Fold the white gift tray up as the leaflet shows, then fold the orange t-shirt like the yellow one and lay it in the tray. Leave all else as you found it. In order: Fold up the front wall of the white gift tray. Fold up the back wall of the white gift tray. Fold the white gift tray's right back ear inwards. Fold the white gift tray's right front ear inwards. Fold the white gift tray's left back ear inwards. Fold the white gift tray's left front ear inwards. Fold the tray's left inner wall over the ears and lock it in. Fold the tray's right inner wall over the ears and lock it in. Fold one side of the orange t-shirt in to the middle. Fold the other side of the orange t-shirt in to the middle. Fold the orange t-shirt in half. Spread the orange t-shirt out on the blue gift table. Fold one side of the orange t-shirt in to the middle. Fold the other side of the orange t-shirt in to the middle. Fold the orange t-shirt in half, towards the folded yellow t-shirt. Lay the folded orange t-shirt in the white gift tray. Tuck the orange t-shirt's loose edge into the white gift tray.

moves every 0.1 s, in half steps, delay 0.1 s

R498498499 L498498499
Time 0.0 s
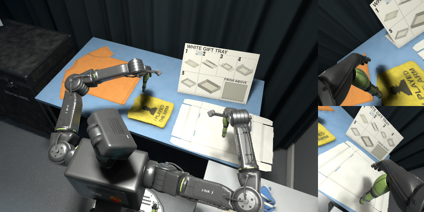C550 R582724411500600501523499597096t515488623i521606624m504606625r487607622l472604602e577695314 L487726479500600499477499403096t515512623i521394624m504394625r487393622l472396602e407698445

B503497494
B509488480
B517477463
B523468449
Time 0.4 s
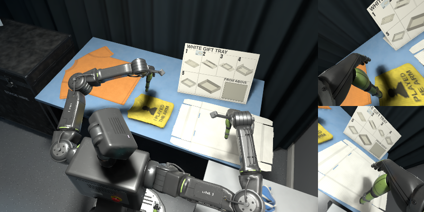C550 R587723407501600501527499596096t515488623i521606624m504606625r487607622l472604602e578695312 L495726479501600499473500404096t515512623i521394624m504394625r487393622l472396602e412698447

B527464441
B527464441
B523468449
B516477463
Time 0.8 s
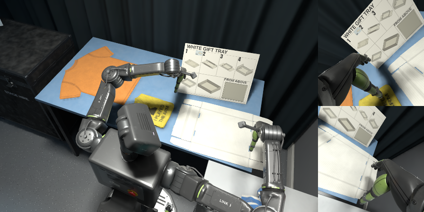C550 R615725391500600501543500590096t515488623i521606624m504606625r487607622l472604602e588695298 L537727477499600499457499410096t515512623i521394624m504394625r487393622l472396602e447698459

B508489481
hold
hold
hold
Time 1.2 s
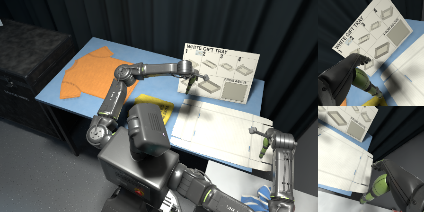C550 R621724384500600501548499588096t515488623i521606624m504606625r487607622l472604602e591695291 L547726475500600499452499412096t515512623i521394624m504394625r487393622l472396602e461698463

hold
hold
R500498500
hold
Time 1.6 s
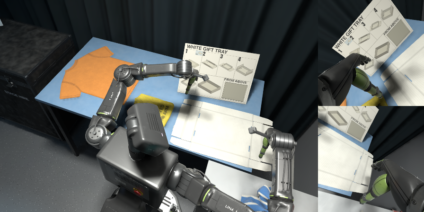C550 R621724384500600501547499588096t515488623i521606624m504606625r487607622l472604602e591695292 L548726475500600499452499412096t515512623i521394624m504394625r487393622l472396602e462698462

hold
hold
L507502490500506500500
L517506477500512500500
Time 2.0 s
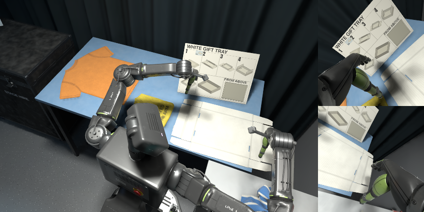C550 R621724384500600501547499588096t515488623i521606624m504606625r487607622l472604602e591695292 L548726475500600499452499412096t515512623i521394624m504394625r487393622l472396602e461698462

L530512459500520500500
L542520444500528500500
L548528436500532500500
L547534438500532500500
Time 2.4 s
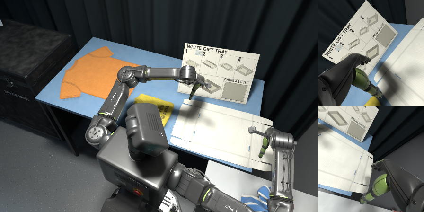C550 R621724384500600501547499588096t515488623i521606624m504606625r487607622l472604602e591695292 L556730465499600499437499422096t515512623i521394624m504394625r487393622l472396602e466700461

L545538442498530499500
L542540444498528499500
L538544447500528500500
L535546448500526500500
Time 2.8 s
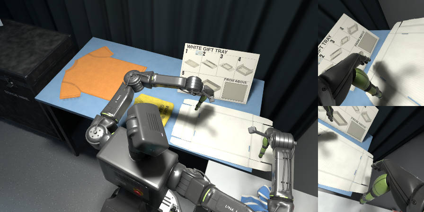C550 R621724384500600501547499588096t515488623i521606624m504606625r487607622l472604602e591695292 L566739452499600499421498438096t515512623i521394624m504394625r487393622l472396602e473705459

L532552451500524500500
L528558454500524500500
L526562459498522499500
L521562464498520499500e519522491
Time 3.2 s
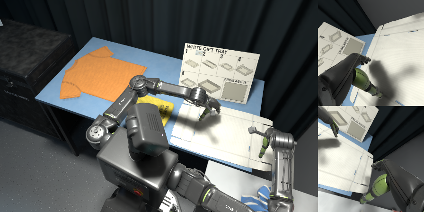C550 R621724384500600501547499588096t515488623i521606624m504606625r487607622l472604602e591695292 L573751441498600500411498454096t515512623i521394624m504394625r487393622l472396602e479711457

L515548474500514500500e515510492
L508530484500508500500e512506493
L503514495
hold
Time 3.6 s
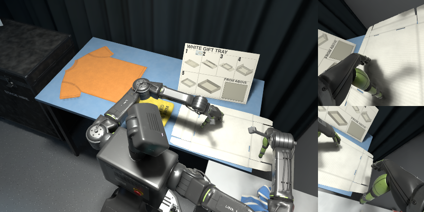C550 R621724384500600501547499588096t515488623i521606624m504606625r487607622l472604602e591695292 L576761437498600499407497462096t515512623i521394624m504394625r487393622l472396602e482715456

L498498499
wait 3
L496496500
hold
hold
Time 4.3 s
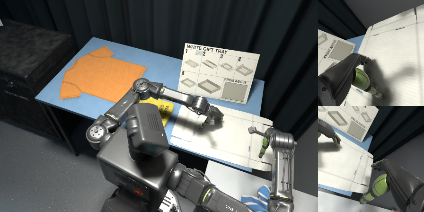C550 R621724384500600501547499588096t515488623i521606624m504606625r487607622l472604602e591695292 L576761436498600499407498462096t515512623i521394624m504394625r487393622l472396602e482715456

hold
L497500501
L497504501
L498506499
L498506499
L498506499
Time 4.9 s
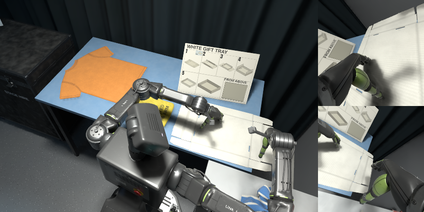C550 R621724384500600501547499588096t515488623i521606624m504606625r487607622l472604602e591695292 L576762437498600499408498462096t515512623i521394624m504394625r487393622l472396602e482715456

L498508499
L497508501
L497506501
L497506501
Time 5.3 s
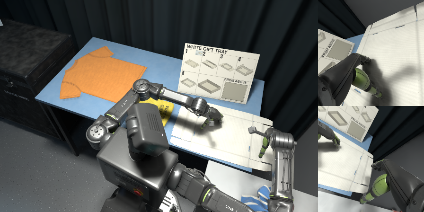C550 R621724384500600501547499588096t515488623i521606624m504606625r487607622l472604602e591695292 L576764436498600499407498462096t515512623i521394624m504394625r487393622l472396602e482716456

L498506499
L498506499
L498508499
L497508501
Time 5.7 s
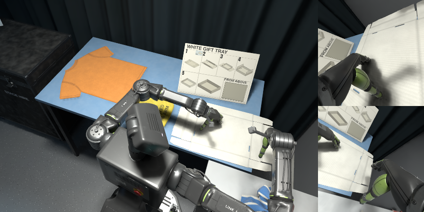C550 R621724384500600501547499588096t515488623i521606624m504606625r487607622l472604602e591695292 L576766436498600499408498462096t515512623i521394624m504394625r487393622l472396602e482717456

L498498499
hold
hold
L497498501
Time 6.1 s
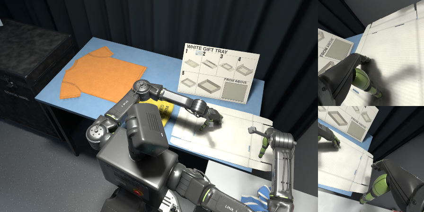C550 R621724384500600501547499588096t515488623i521606624m504606625r487607622l472604602e591695292 L576766436498600499408498462096t515512623i521394624m504394625r487393622l472396602e482717456

hold
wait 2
L497500501501502498500
L497502501
L498504499502500496500
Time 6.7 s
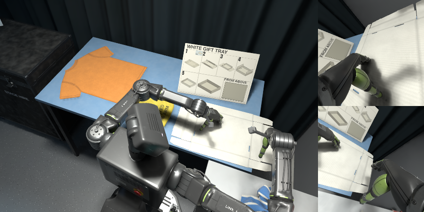C550 R621724384500600501547499588096t515488623i521606624m504606625r487607622l472604602e591695292 L576766436499600500407499463096t515512623i521394624m504393625r487393622l472396602e482717456

L498508499503500495500
L498508499500500496500
L497506501499500497500
L497506501
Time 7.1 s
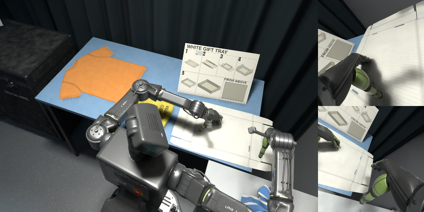C550 R621724384500600501547499588096t515488623i521606624m504606625r487607622l472604602e591695292 L576767436502600501407503463096t515512623i521394624m504394625r487393622l472396602e481718457

hold
hold
L503506499
L509506500
L519506498
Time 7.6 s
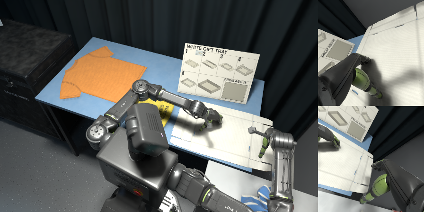C550 R621724384500600501547499588096t515488623i521606624m504606625r487607622l472604602e591695292 L577767437503600501407503463096t515514622i521394624m504395625r487393622l472396602e481718457

L526506497m500498501
L530506497t501497501
L531506495t501496501
L533506496m501499500
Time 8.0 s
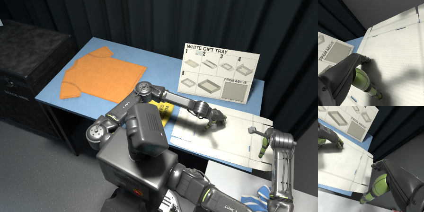C550 R621724384500600501547499588096t515488623i521606624m504606625r487607622l472604602e591695292 L583767436503600501407503463096t514514622i521394624m503393626r487393622l472396602e485719454

L533506496t501496501
L533506496
L531506495t502496502m501500500
L530506497
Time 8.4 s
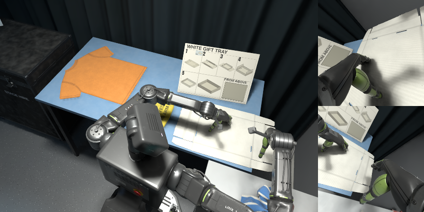C550 R621724384500600501547499588096t515488623i521606624m504606625r487607622l472604602e591695292 L590767435503600501407503463096t514513622i521394624m504393625r487393622l472396602e491719449

L528506498m501500500
L521506497
L514506498
L507506499
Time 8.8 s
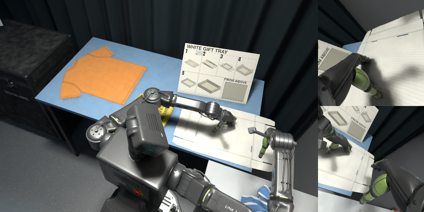C550 R621724384500600501547499588096t515488623i521606624m504606625r487607622l472604602e591695292 L595767435503600501407503463096t515513623i521394624m504393625r487393622l472396602e496720445

L501506498500500500500t502495502m500501501
hold
hold
L494496499499502502500t502495502
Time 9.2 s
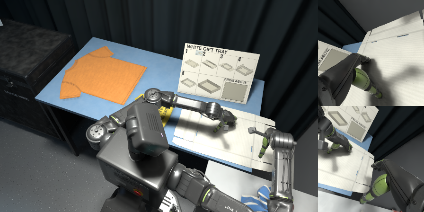C550 R621724384500600501547499588096t515488623i521606624m504606625r487607622l472604602e591695292 L596767435503600501407503463096t515513623i521394624m504393625r487393622l472396602e497720444

L485486499499506502500
L468482498499510502500
L453484498499512502500t500502500
L440490496499516502500t499504499
